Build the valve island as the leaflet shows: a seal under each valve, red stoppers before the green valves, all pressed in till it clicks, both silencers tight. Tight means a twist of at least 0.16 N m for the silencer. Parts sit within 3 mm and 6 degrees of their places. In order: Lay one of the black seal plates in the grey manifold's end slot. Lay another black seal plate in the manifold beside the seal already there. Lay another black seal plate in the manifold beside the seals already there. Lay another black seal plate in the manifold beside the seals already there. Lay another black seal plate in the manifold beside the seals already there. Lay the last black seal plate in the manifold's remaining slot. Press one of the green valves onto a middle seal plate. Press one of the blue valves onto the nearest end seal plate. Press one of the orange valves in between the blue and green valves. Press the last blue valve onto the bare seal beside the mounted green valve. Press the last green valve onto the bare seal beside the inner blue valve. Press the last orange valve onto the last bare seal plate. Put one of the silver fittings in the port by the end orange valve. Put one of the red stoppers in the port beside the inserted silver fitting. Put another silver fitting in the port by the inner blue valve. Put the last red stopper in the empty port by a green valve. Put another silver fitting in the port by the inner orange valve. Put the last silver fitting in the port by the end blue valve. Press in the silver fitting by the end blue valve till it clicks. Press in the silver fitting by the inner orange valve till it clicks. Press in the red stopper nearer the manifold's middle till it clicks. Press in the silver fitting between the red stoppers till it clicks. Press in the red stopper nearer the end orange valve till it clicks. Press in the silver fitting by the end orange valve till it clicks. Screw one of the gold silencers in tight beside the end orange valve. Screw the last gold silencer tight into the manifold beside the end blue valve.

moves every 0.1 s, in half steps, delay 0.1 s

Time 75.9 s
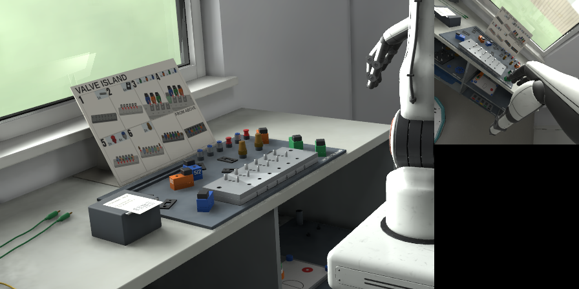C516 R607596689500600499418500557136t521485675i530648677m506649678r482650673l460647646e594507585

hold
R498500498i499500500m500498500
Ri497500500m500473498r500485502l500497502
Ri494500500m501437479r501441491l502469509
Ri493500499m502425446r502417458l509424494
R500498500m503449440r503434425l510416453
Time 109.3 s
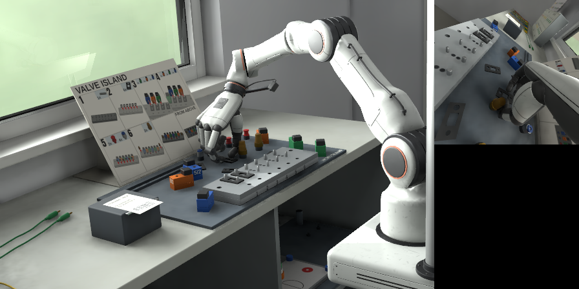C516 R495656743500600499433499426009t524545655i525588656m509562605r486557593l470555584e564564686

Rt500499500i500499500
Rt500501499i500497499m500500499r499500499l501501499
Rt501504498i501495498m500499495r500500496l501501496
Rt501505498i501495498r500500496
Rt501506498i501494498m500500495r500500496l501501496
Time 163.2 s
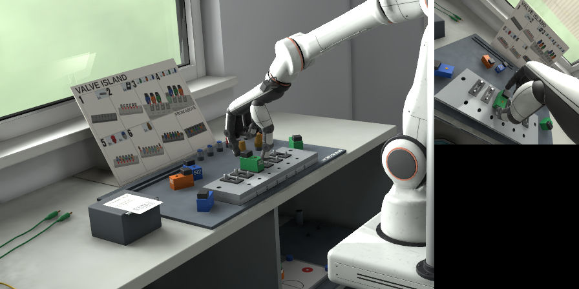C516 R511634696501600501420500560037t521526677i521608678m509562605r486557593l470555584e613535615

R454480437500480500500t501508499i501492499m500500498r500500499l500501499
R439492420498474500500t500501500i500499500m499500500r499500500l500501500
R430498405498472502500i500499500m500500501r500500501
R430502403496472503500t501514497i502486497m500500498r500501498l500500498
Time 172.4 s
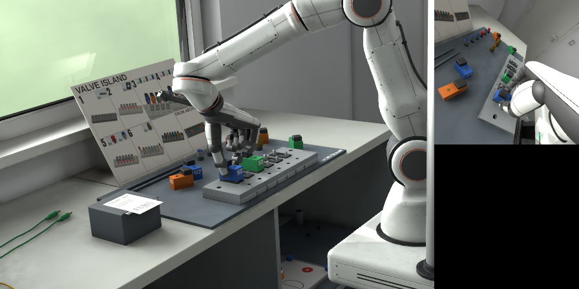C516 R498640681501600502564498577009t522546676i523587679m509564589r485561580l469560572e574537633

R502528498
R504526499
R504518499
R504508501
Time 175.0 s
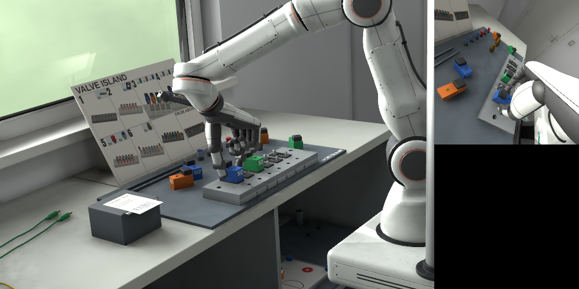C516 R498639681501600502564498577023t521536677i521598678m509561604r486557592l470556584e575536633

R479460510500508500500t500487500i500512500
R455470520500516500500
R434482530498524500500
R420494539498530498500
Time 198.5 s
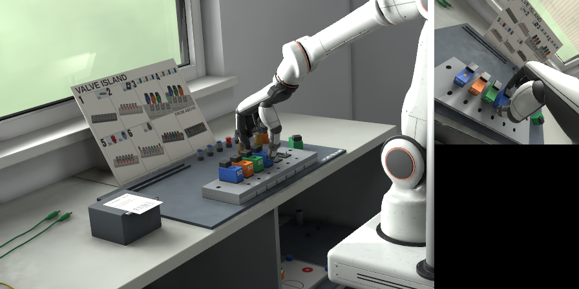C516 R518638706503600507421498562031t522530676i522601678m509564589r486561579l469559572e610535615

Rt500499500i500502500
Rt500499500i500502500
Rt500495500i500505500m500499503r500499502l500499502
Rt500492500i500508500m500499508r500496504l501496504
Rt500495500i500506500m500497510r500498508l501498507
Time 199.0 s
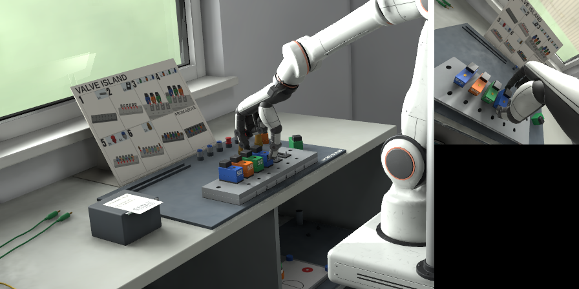C516 R518638706503600507421498562037t522526677i522605678m509563590r486560580l469559573e610535615

Rm500499510r500499506l501499505
R502498500t500501500m500500508r500500504l501500503
R502486500r500500503l500500502
R502470502500502500500r500500503l500500502
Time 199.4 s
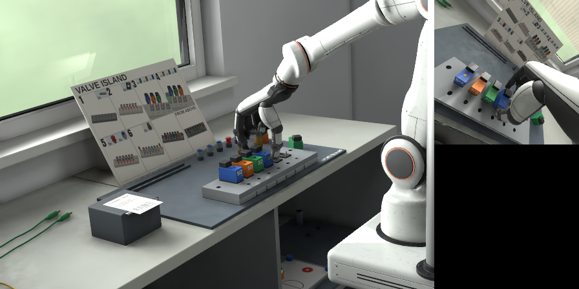C516 R518638706503600507421498562044t522521676i522611678m509561603r486558588l470556579e610535615

R506462511500506500500r500500503l500500502
R513462524500510500500m500500501r500500503l501500502
R526472544498518502500r500500503l501500503
R536480563498524502500
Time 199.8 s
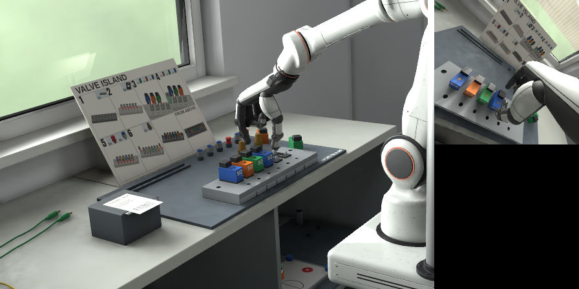C516 R519631708503600507424498565043t522522677i522611678m509562605r486558592l469556582e612535613

R547490581498532502500
R556494596498540502500
R562498605498544502500
R562500607498544502500
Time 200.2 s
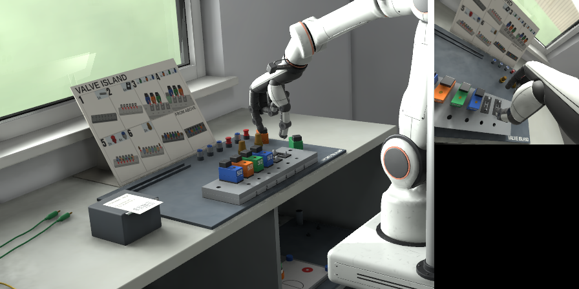C516 R528628725501600504441498581043t522522677i522611678m509562605r486558594l470556584e606534616

R559502601500540502500
R553504592502538500500
R547508579502534500500
R538514564502526500500
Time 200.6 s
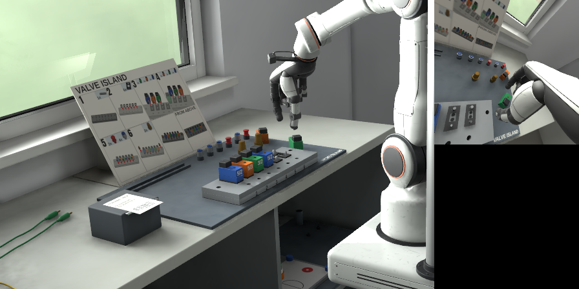C516 R540628746500600501468499595043t521522677i522611678m509562605r486558594l470556584e599533627

R528524544502518498500
R517528527502512498500
R508520513
R503506504504502499500
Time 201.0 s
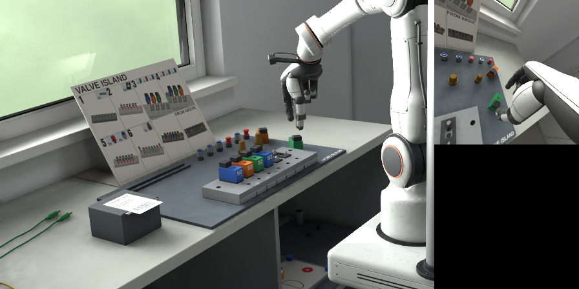C516 R547633756499600500483500598043t521522677i522611678m509562605r486558594l470556584e596533635

hold
hold
hold
hold
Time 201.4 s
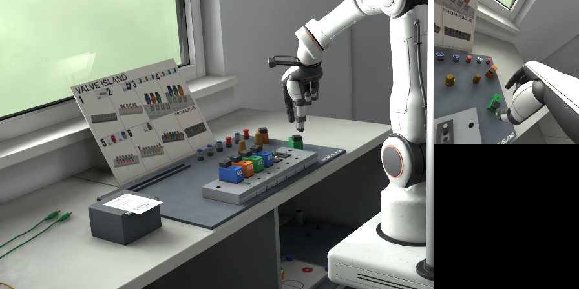C516 R547634757500600501484499599043t521522677i522611678m509562605r486558594l470556584e595533635

hold
R502498498
hold
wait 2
R496512499498500498500
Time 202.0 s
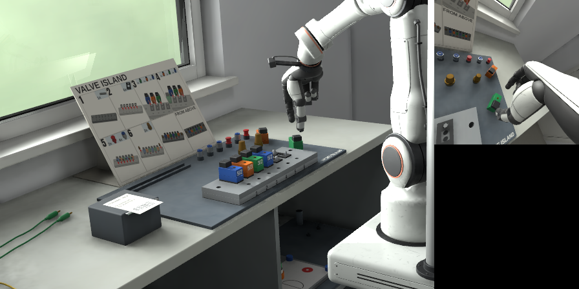C516 R547634757500600501484499599043t521522677i522611678m509562605r486558594l470556584e596533635

R493524497
R493530497498500498500
R495528497
R498530498
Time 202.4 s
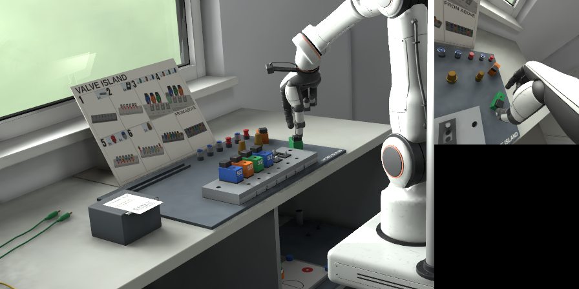C516 R546639756501600500484501599043t521522677i522611678m509562605r486558594l470556584e594534637

R500534498
R500530498
R500524498
R500516500
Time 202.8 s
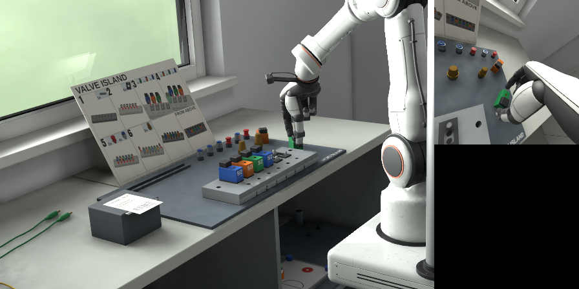C516 R545646756501600499484501599043t521522677i522611678m509562605r486558594l470556584e593534640

R502510500
R502504498
hold
hold
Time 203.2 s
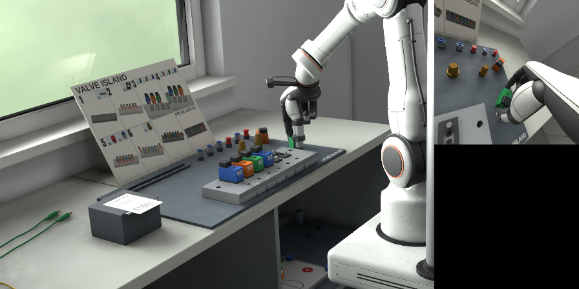C516 R545648756501600500484501599043t521522677i522611678m509562605r486558594l470556584e593534641

R500498500t500503500i500497500
Rt500506500i500495500
hold
Rt500505500i500495500
Rt500504500i500495500
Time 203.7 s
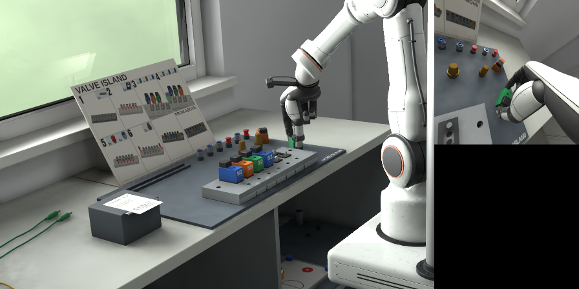C516 R545648756501600500484500599036t522527677i522606678m509562605r486558594l470556584e593534641

Rt500504500i500495500
Rt500499500i499500500
Rt501514498i501487498m500500498r500500498l500500499
Rt502529493i503473493m500499495r500500496l500500496
Rt503540488i505462488r500500496l501501496
Rm500500495r500500496l501501496
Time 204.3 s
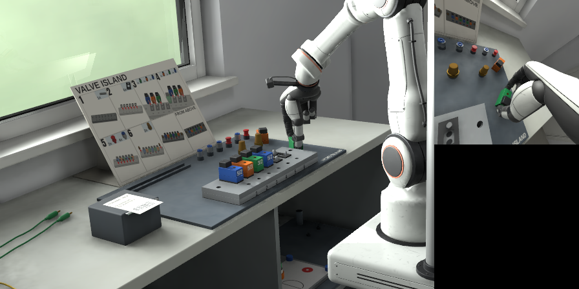C516 R545648756501600500484500599030t522531676i521602678m509561603r486558591l470556583e593534641

Rt503539488i506461487m500500495r500500496l501501497
Rm500500496r500501496l501501497
Rm500500496r500501496l500501497
Rm500500496r500501496l500501497
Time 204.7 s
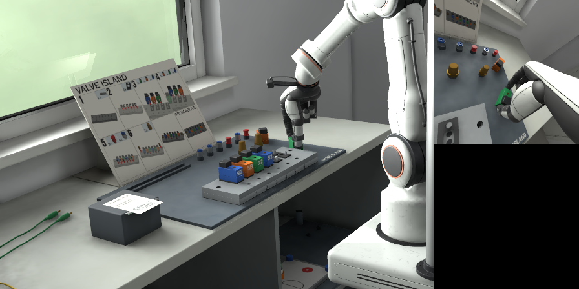C516 R545648756501600500484500599028t522532676i522602678m509561596r486558586l470557578e593534641

R500496498m500500496r499501496l500501497
R500482498m500501497r499501496l500501497
R500466498500502500500
R499450496500508500500m500502498r500502498
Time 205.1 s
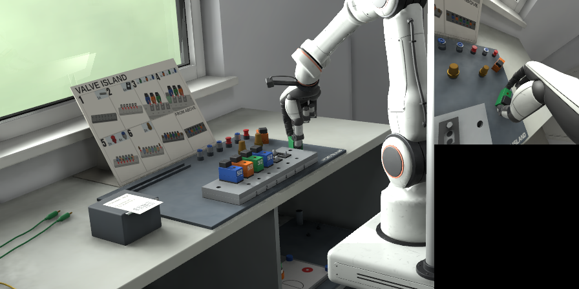C516 R545647756501600500484500599029t522532676i522602678m509561592r486559581l469559574e593534641

R496442491500516500500
R490446479500530500500
R486456470500546498500
R481472465500560498500
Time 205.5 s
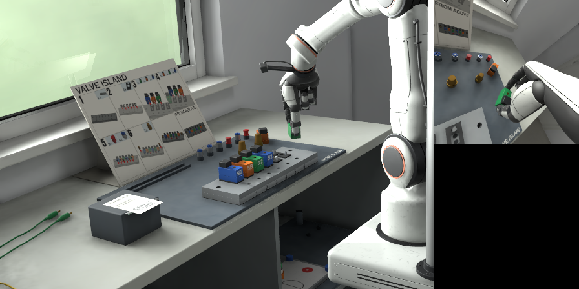C516 R544636754500600500497500600030t522532676i522602678m509563590r486561580l469559573e595533635

R479486461500568498500
R478496459498572498500
R478500455497574496500
R478502455497574496500
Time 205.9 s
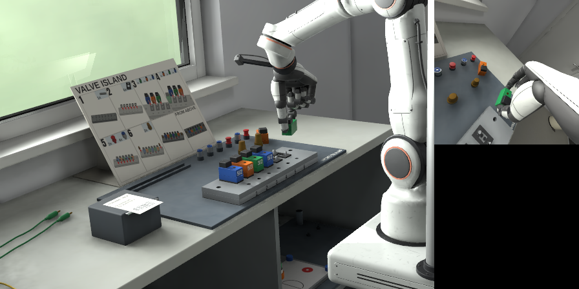C516 R540632746500600501544499590030t522532676i522602678m509563590r486561580l469559573e591534637

R478502455497574496500
R480502455498576498500
R480502455496576499500
R480500455496574499500
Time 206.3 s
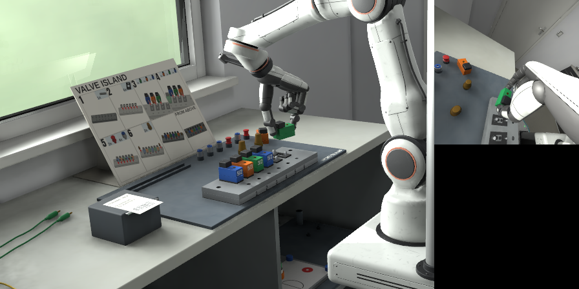C516 R536631736501600501585498552030t522532676i522602678m509563590r486561580l469559573e581537645

R480502455496574499500
R480502455496574499500
R480502455496572499500
R482502458496568499500
